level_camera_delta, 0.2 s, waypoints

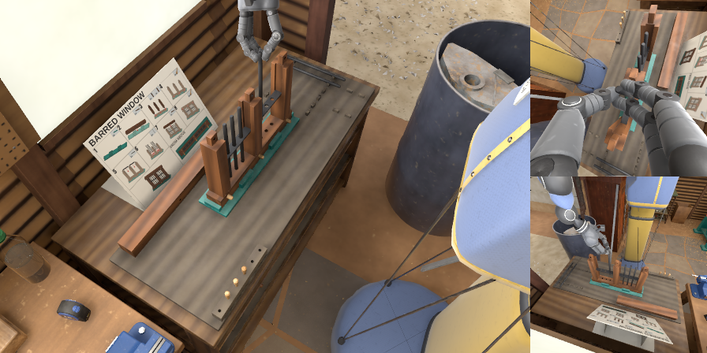R -8 806 947, 6 84 -54, -93 25 28, 0, tips 0 -11 176, 15 12 177, -15 0 173. Base. Camera 1239, 0 83 56, 100 0 0

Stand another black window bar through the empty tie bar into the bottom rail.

R499545497500500500500t500517493i500475487m500493496 B500500500
